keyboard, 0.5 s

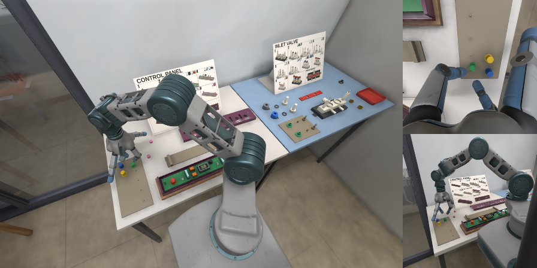R -314 678 395, 1 100 -1, -93 1 36, 24, tips 0 -22 158, 124 0 138, 0 21 158, -124 0 138. Base. Head -23 52. Camera 758, 0 79 61, 100 0 0

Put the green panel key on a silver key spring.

> a1 f3
